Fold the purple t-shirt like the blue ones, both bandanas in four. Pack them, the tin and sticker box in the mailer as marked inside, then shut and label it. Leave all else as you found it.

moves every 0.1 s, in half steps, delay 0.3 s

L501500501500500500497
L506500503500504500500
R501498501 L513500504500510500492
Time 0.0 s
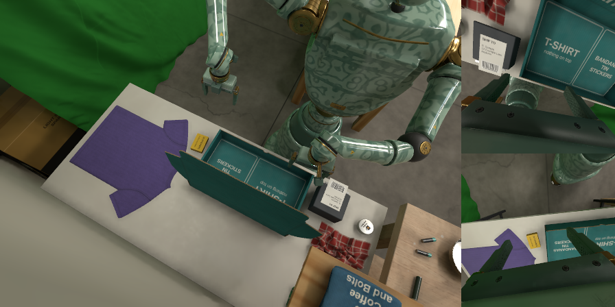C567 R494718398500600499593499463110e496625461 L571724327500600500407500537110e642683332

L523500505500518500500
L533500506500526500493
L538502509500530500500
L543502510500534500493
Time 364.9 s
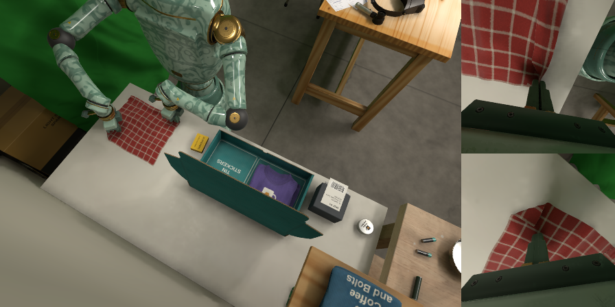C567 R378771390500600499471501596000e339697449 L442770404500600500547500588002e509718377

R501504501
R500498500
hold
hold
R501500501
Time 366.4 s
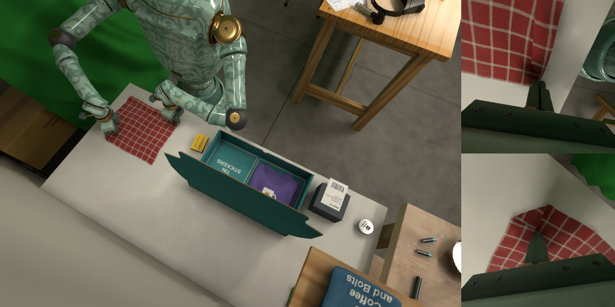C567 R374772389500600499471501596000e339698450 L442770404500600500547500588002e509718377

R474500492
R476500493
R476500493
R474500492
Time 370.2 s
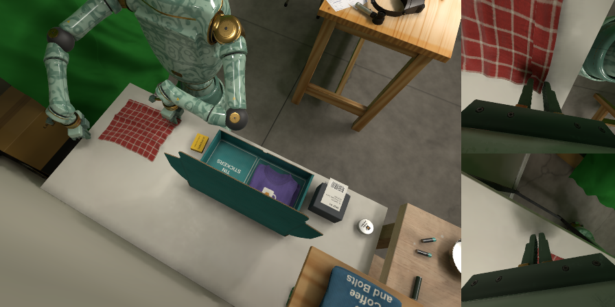C567 R347766380500600500476500597008e338696450 L442770404500600500547500588020e509718377

R516466515500524500505 L503474500
R520464519500528500500 L503472500
R526468522501528499505e488468510 L501472501500500500505
R526474525501526499500 L500472497
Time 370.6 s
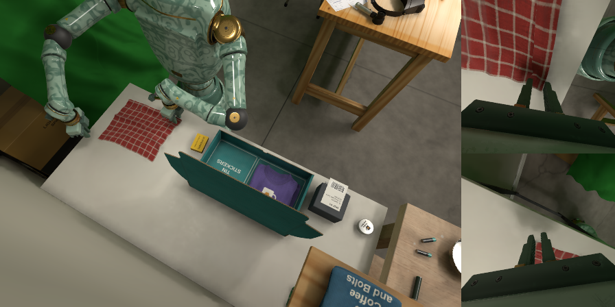C567 R349762381500600500485500599013e336694452 L442768404500600500547500588023e509716376

R527480526500526500504 L497474494500500500503
R528484529500524500500 L493476487
R529486533500522500504 L488476480500500500503
R532486536500522500500 L482476469
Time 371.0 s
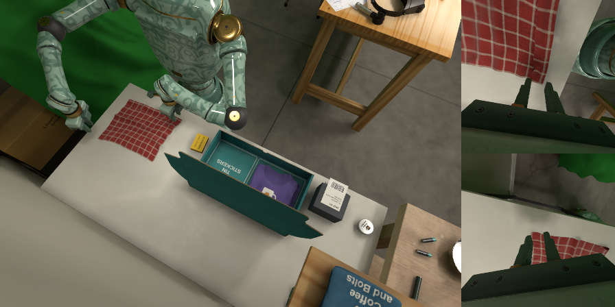C567 R354755386500600500506500600023e333688454 L442762404500600500547500588028e508711373

R535488539501522499504 L478478462
R533490540501522499500 L475480457
R536492543500522500503 L471480450500500500505e486492498
R538492544500522500500 L470482447e484496499
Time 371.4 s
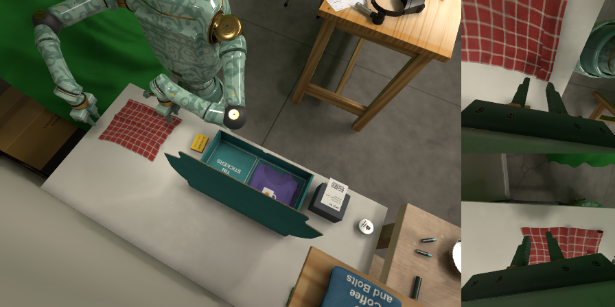C567 R361752394500600500526500597035e330683459 L439756398500600500547500588034e506706371

R536494543503520500500 L472484448
R528498535503516500500 L475488460499500501500
R519498524501510499500 L482492469
R510498512 L493496485
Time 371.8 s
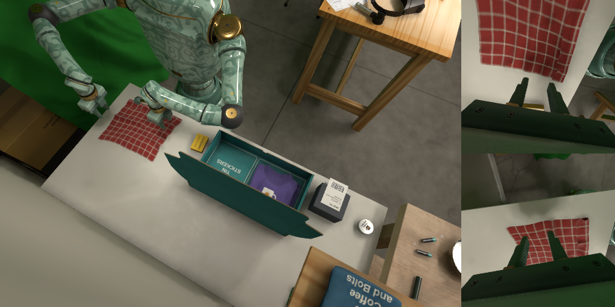C567 R368750402500600499540501592038e328680462 L433752388501600501547499588039e503705371

R504498504500502500503 L497498497
R501500501
hold
hold
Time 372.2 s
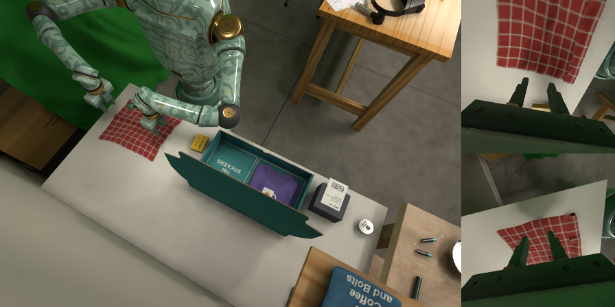C567 R372750408500600500547499588038e328679463 L429750381500600500547500588039e501704371

hold
R500506500 L502506504
R499514499 L502514507
R499524499 L503524508
R499530499 L503532511
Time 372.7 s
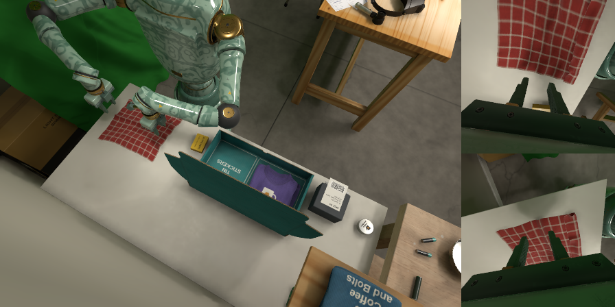C567 R372750408500600500548500588041e328679462 L429750382500600500547500588039e501704371

R497536497 L503536511
R499538499 L502538510
R500540500499498501500 L500540506
R500538500 L499540504
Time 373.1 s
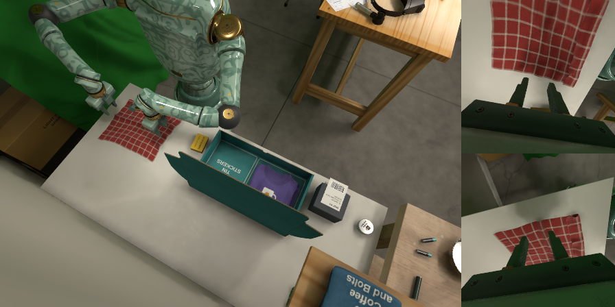C567 R372755407500600501548499588041e328682462 L430756383500600500547500588039e501707372

R500536500 L500538503e502532513
R500532500 L501534501e502530513
R500524500 L501526501
R500516500 L501518501
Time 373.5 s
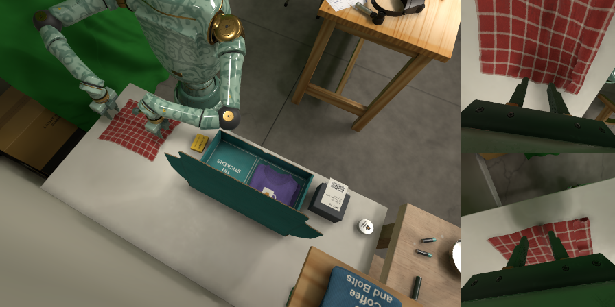C567 R372765407500600500547500588041e329689461 L429766385500600500547500588039e502715375

R500508500 L501508501
hold
hold
hold
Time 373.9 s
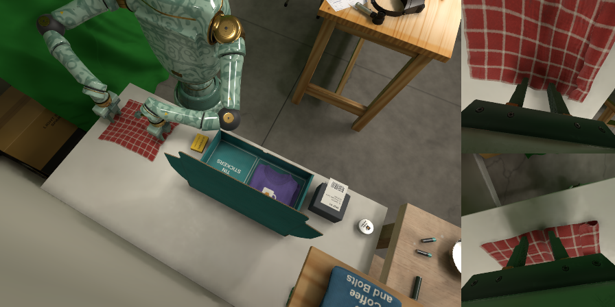C567 R372770406500600500547500588041e329692461 L429771385500600500547500588039e502718376

R500500503 L500502500
R500504503 L500504500
R501506501 L500504503
R500506500 L500506503
R500506500 L500506500
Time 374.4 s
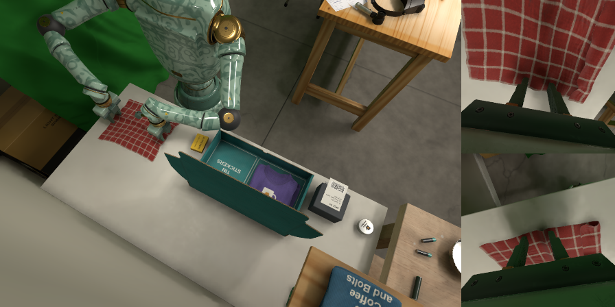C567 R372770406500600500547500588041e329692461 L430771385500600500547500588039e502718376

R500506500500500500497 L500506500
R500506500501500499496
hold
R501508501500500500503
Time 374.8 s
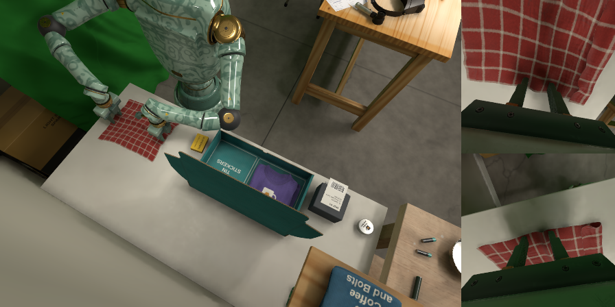C567 R372772406500600500547500588041e329693461 L429772385500600500547500588039e502719377

R501506501
hold
hold
hold
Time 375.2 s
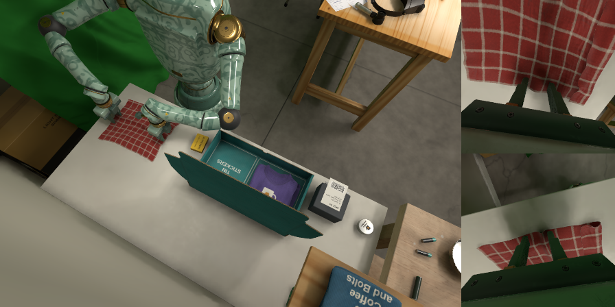C567 R372772406500600499547501588037e330693461 L429772385500600500547500588039e502719377

hold
R499506501501500499496 L500506500500500500497
hold
hold
hold
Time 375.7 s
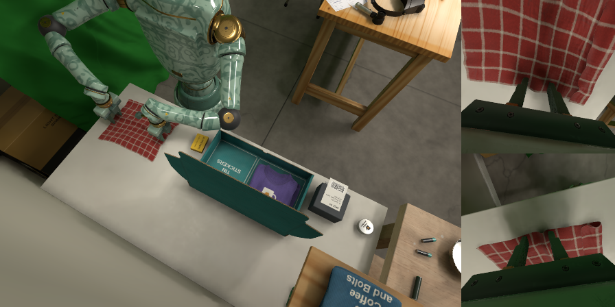C567 R372772406500600500547500588038e330693461 L429772385500600500547500588037e502719377

R500506500500500500496 L500506500500500500496
hold
R500506503
L500504500
hold
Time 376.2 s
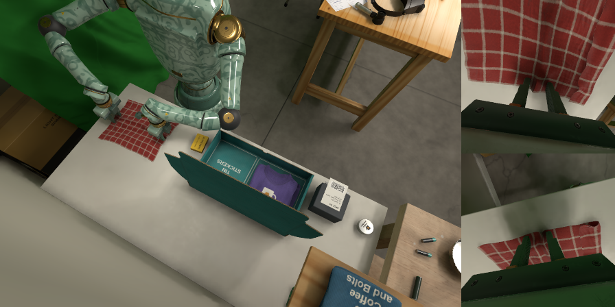C567 R372772406500600499547501588032e329693461 L429772385500600500547500588032e502719377

L500506500
hold
hold
hold
hold
hold
L501504501
hold
L500506500
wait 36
R499508501503500500495 L500504500500500500495
hold
R500506503 L500506500
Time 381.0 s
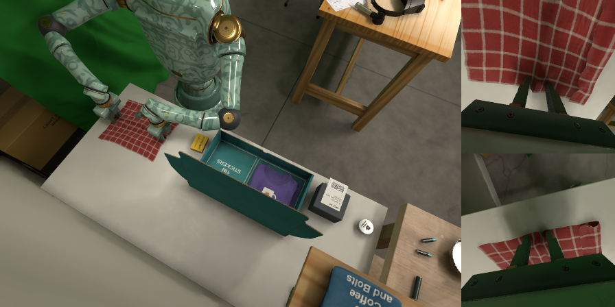C567 R372772406500600499547501588032e329693461 L429772385500600500547500588032e502719377

R500506503500500500500
R501506501500500500496 L500506500500500500496
hold
R499508501
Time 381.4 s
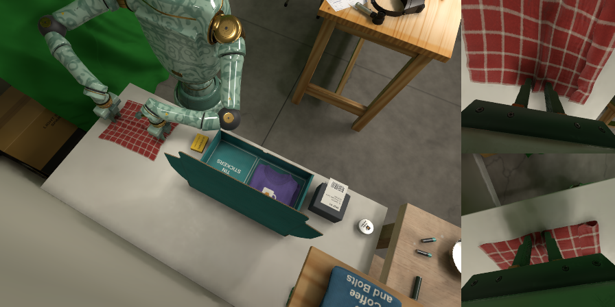C567 R372772406500600500547500588027e330693461 L429772385500600500547500588027e502719377

hold
R499506501500502500496 L500506500500500500496
hold
hold
hold
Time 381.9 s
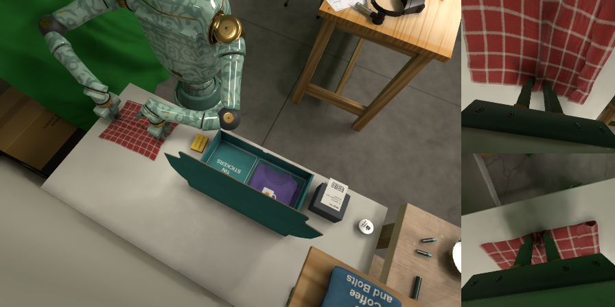C567 R372772406500600499547500588020e329693461 L429772385500600500547500588020e502719377

R500506500503500500496 L500506500500500500496
hold
R499508501500500500500
hold
R499506501500500500496 L500506500501500499495
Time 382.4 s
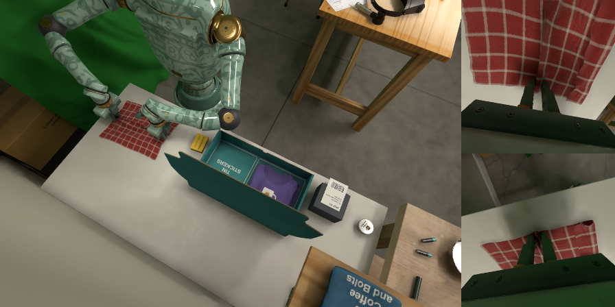C567 R372772406500600500547500588015e330693460 L429772385500600500547500588016e502719377

hold
L501506499500500500500
hold
hold
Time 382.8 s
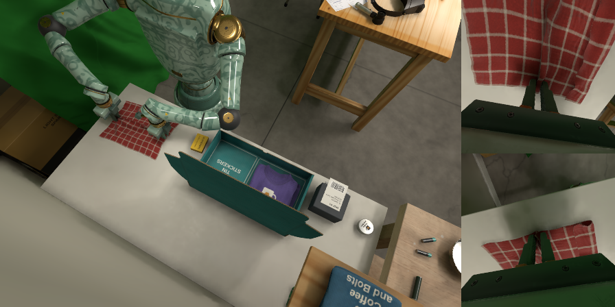C567 R372772406500600499547500588012e329693461 L429772385500600500547500588012e502719377

hold
hold
hold
hold
R501508501
hold
R499506501
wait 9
R501508501
hold
R499506501
hold
hold
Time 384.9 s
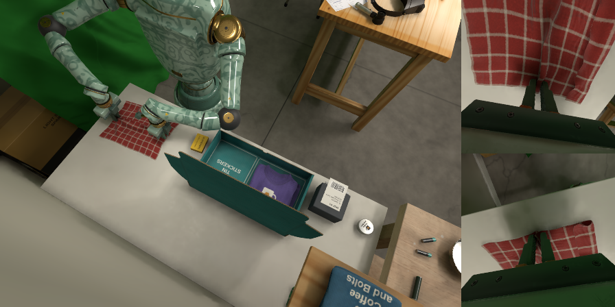C567 R372772406500600499547501588012e329693461 L429772385500600500547500588012e502719377

hold
hold
hold
hold
hold
R501508501
hold
R499506501
hold
hold
hold
hold
hold
hold
R501508501
hold
hold
R499506501
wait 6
R500508500500500500497 L500506500500500500497
hold
R500506503
hold
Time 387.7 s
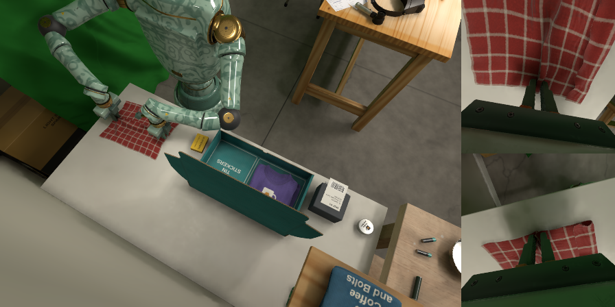C567 R372772406500600499547501588009e329693461 L429772385500600500547500588011e502719377

R500506500503500500495 L501508501500500500495
L503506500500500500495
hold
L500506500
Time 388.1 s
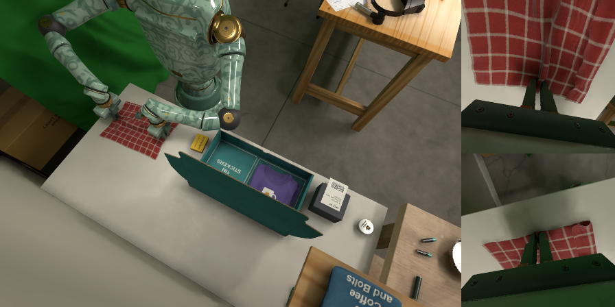C567 R372772406500600500547500588002e330693460 L429772385500600500547500588009e502719377

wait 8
R499504501
L500504500
hold
hold
R501496501 L501496499
R501486501 L501486499
R500472500 L500470500
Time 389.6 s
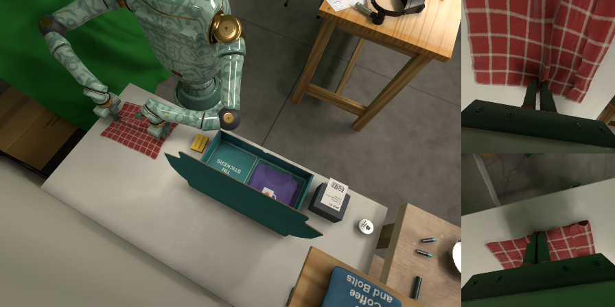C567 R372772406500600500547500588002e330693460 L429772385500600500547500588009e502719377

R501460501500502500500 L500460500
R501456501 L498456496
R501456501 L497454494
R499454499500500500500 L497454492500500497500
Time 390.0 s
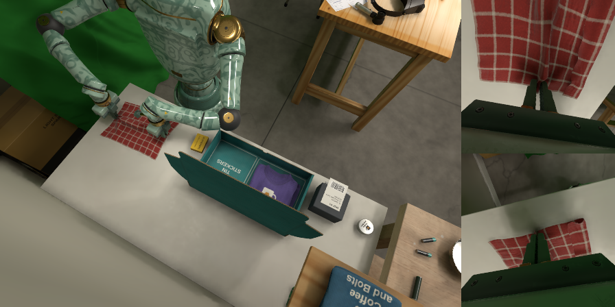C567 R372766406500600500547500588002e329689461 L429767385500600500547500588009e502715375

R498454496 L494454489
R497456494 L491456486
R497456492 L492456482
R497458492 L491456480
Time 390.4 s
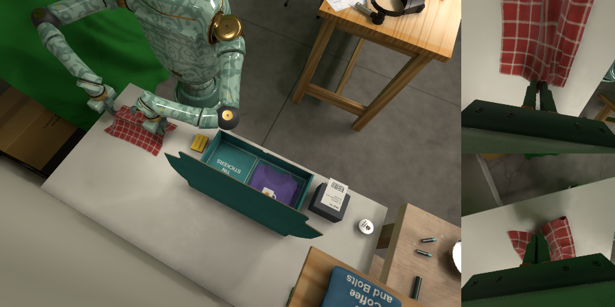C567 R372757406500600500548500588002e328685462 L429758383501600500547500588009e501709372

R496460490 L490456479
R493460490 L490460479
R494460489 L490462479e490482496
R493462485 L488462478
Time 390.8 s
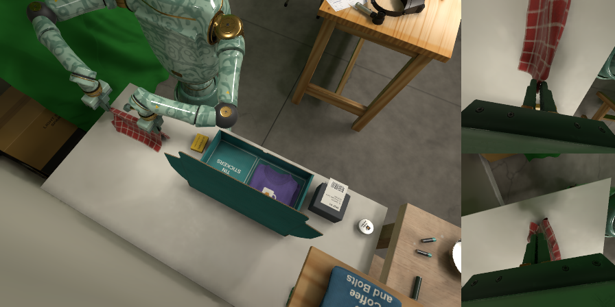C567 R371748405500600500548500588002e328679462 L427748379501600500547500588009e498702370

R491464480 L487462473
R490466479 L487464471
R487466476 L487466471
R485468475 L485470472
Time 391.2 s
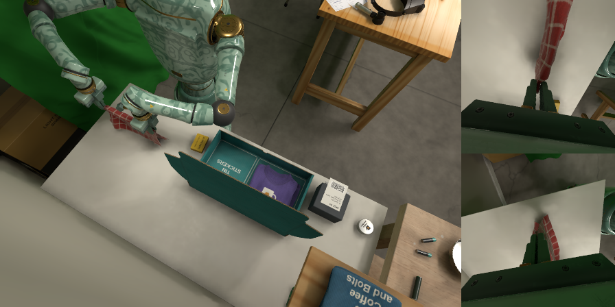C567 R369739401500600500548500588002e329674461 L424739374501600500547500588009e496697369

R488472475 L485472472
R491478480 L488478478
R493486487 L493486485
R496492493
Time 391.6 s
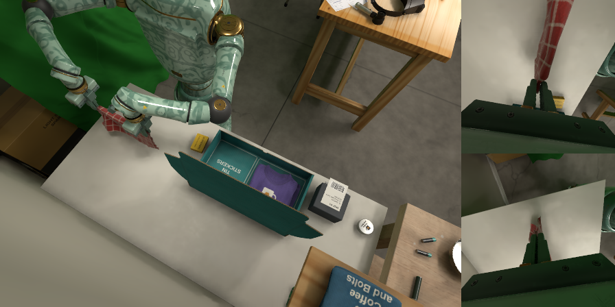C567 R366732395500600500548500588002e331670459 L420732366501600500547500588009e491690368

hold
hold
L500498500501500501500
hold
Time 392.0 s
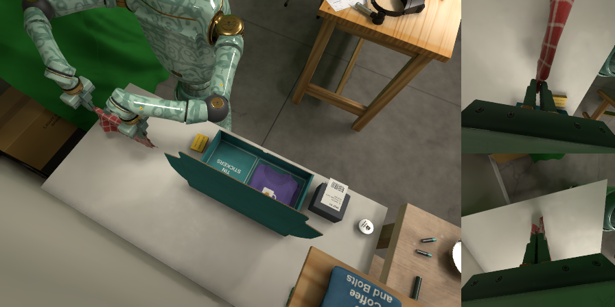C567 R365730393500600500548500588002e332669458 L419730364501600500547500588009e490689369

hold
L501500501
hold
hold
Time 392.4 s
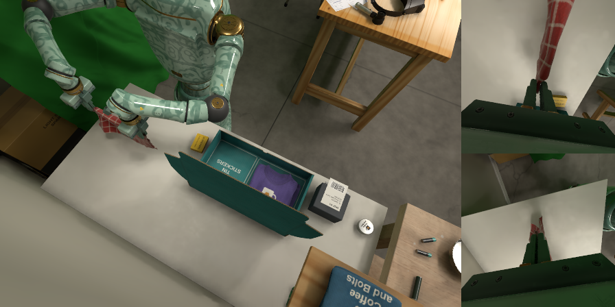C567 R365730393500600500548500588002e332669458 L419730364500600500547500588009e490689369

hold
hold
hold
hold
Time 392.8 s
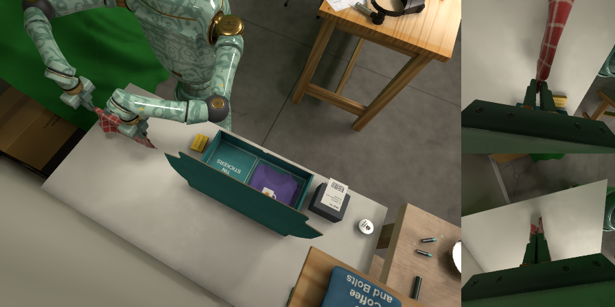C567 R365730393500600500548500588002e332669458 L419730364500600500547500588009e490689369

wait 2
R500506497 L498506496
R497514492 L497514492
R497524492 L497524492
R498532496 L498532496499500501500
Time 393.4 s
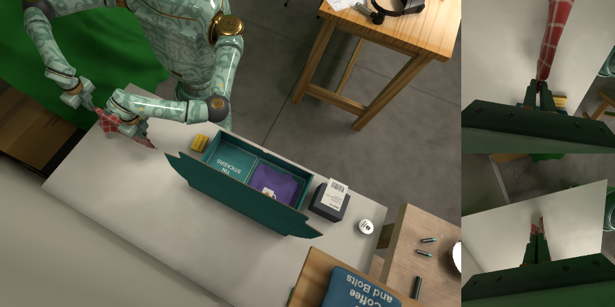C567 R365730393500600500548500588002e332669458 L419730364500600500547500588009e490689369

R504538504 L504538504
R507540513 L507540513
R509538520 L510540518
R512536522499500499500 L512538522
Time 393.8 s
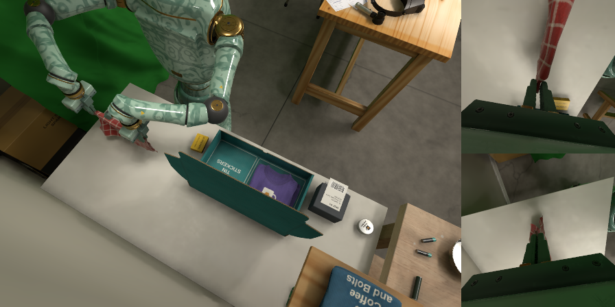C567 R364736392500600500548500588002e332674456 L419736362500600500547500588009e491695369

R515534525 L515534525e514530505
R515532528 L515532528e516530507
R516532529 L516532529
R518532531 L518530531
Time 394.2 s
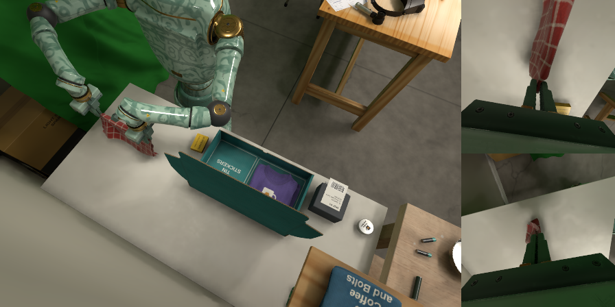C567 R366744395500600500548500588002e331678458 L420744366500600500547500588009e493699370

R519530532 L516530532
R518528534 L516530532
R516528532 L518530531
R518530531 L518528531
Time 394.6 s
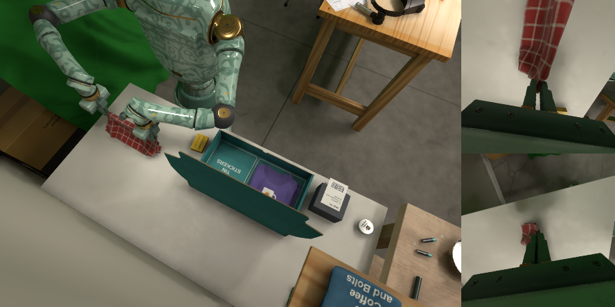C567 R370751401500600500548500588002e329681460 L424751372500600500547500588009e497705371

R518530531 L516528532
R515528531 L516528532
R516528532 L518528534
R519526532 L519526532
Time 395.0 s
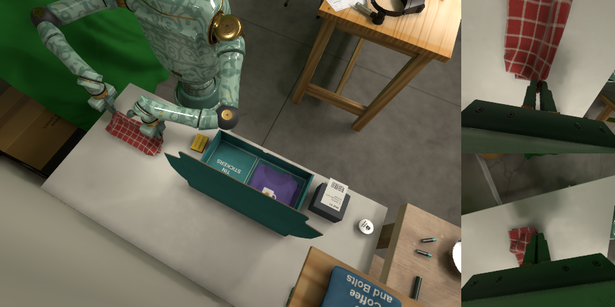C567 R374758408500600500548500588002e328685462 L428758379500600500547500588009e500709372

R521524533 L519526532
R518520534 L518522534
R518518534 L518520534e510520510
R518514534 L516516532e510520510
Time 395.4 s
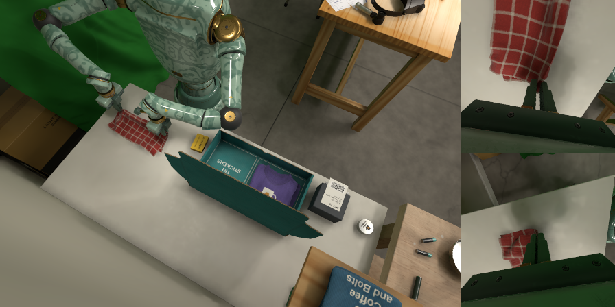C567 R377765415500600500548500588002e327689464 L431765386500600500547500588009e504713374

R513510527 L513512527
R510506518 L510508518
L504504510
hold
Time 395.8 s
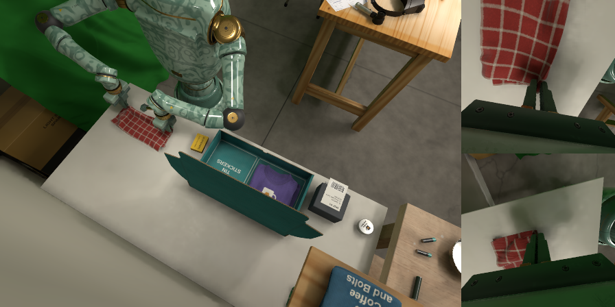C567 R381769422500600500548500588002e327691465 L435769393500600500547500588009e506718376

hold
hold
R501498501500500500510 L501498501500500500509
R501498501500500500506
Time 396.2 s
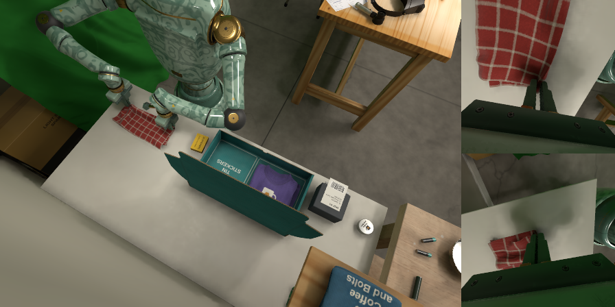C567 R382770424500600500548500588002e326692465 L436770395500600500547500588009e507718377

hold
hold
R499500501500500500507 L500498500500500500510
L500498500500500500504
R500498500
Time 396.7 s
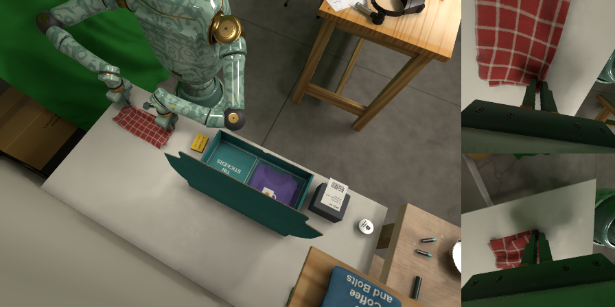C567 R382770424501600500548500588006e327692465 L437770395500600500547500588011e507718377

hold
R501498501500500500507 L500500500500500500508
hold
L501498501
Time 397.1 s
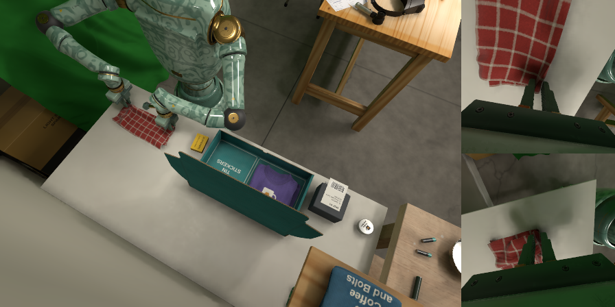C567 R382770424501600500548500588013e326692466 L436770395500600500547500588015e507718376

hold
R500492500 L500492500
R499482501 L500482500
R499468501499498501506 L503468500500500500504
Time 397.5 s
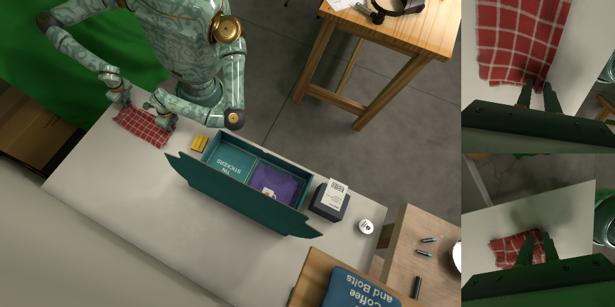C567 R382769425501600500548500588020e326692466 L437770395500600500547500588023e507718376

R499456501 L503456500
R497454494500492500506 L500454500500492500504
R494460486501478499500 L497458503500478500500
R488466472500470500505 L493464507500470500504
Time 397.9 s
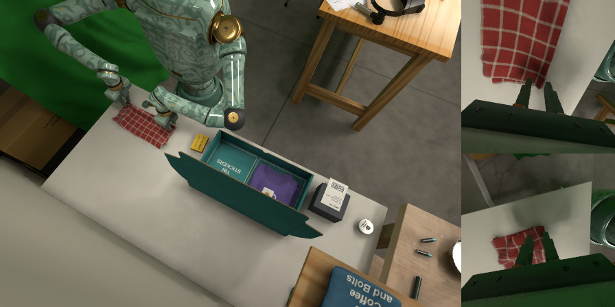C567 R382766425500600500547500588025e326689466 L437766395500600500547500588027e507715375

R486468456500468500500 L488466510500466500500
R485470447501466501505 L483468512500466500504
R482474441501466501500 L480472512500468500500
R480480440500468500505 L479478513501468499504
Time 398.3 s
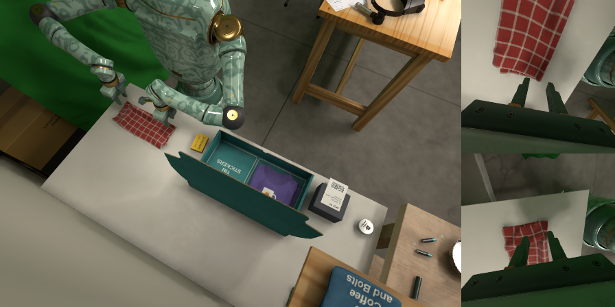C567 R381757421500600499534500594036e325684466 L436757396500600500535500594035e505708372

R484482441499468499500 L478480515500468500500e470482496
R489488448499468501505 L479486513500468500503e473488499
R495492456499468501500 L480492512500468500500
R502496466500466500500 L480496512500468500500
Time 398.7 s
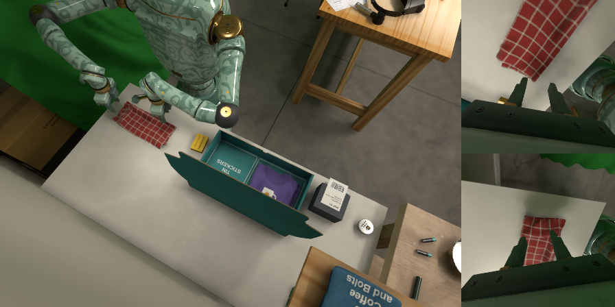C567 R376751407500600501506499600046e329682460 L431751399500600500506500600043e497700370

R505498472500466500500 L479498513500468500500
R506500473500468500505 L480498512499466501503
R511500474499468499500 L480498512500466503500
R515500476500468497500 L479500510500468503500
